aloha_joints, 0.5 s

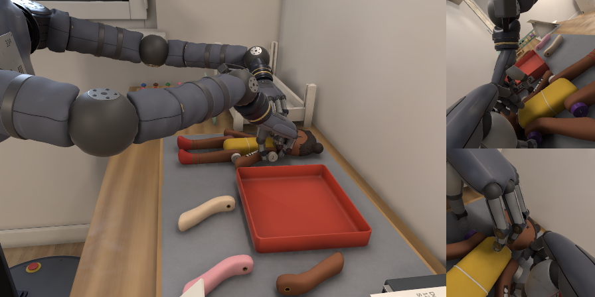R joints 80 11 -87 64 60 -53 45, 691 32 807, 0 11 -99, 95 31 3, 16, tips 15 24 124, 15 66 125, 6 44 65, -9 41 58, -22 40 52. L joints 71 27 -64 48 121 -69 -76, 674 119 832, 7 -35 -93, -12 93 -36, 54, tips 16 -12 124, 21 -80 125, 4 -80 125, -13 -83 122, -27 -85 109. Torso joints 569. Base. Camera 551 -732 1217, 2 89 -46, 100 -1 2
[1.242, 0.467, -1.113, 0.831, 2.108, -1.205, -1.331, 0.56, 0.016, -0.012, 0.124, 0.021, -0.080, 0.125, 0.004, -0.080, 0.125, -0.013, -0.083, 0.122, -0.027, -0.085, 0.109, 1.404, 0.198, -1.521, 1.121, 1.040, -0.920, 0.784, 0.17, 0.015, 0.024, 0.124, 0.015, 0.066, 0.125, 0.006, 0.044, 0.065, -0.009, 0.041, 0.058, -0.022, 0.040, 0.052, 0.569, 0.000, 0.000, 0.000]

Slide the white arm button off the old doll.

[1.242, 0.467, -1.113, 0.831, 2.108, -1.204, -1.331, 0.57, 0.015, -0.012, 0.124, 0.021, -0.082, 0.125, 0.004, -0.082, 0.125, -0.013, -0.083, 0.122, -0.028, -0.085, 0.110, 1.404, 0.202, -1.522, 1.130, 1.035, -0.922, 0.791, 0.19, 0.016, 0.022, 0.123, 0.015, 0.066, 0.125, 0.006, 0.044, 0.065, -0.010, 0.041, 0.058, -0.021, 0.040, 0.052, 0.570, 0.000, 0.000, 0.000]
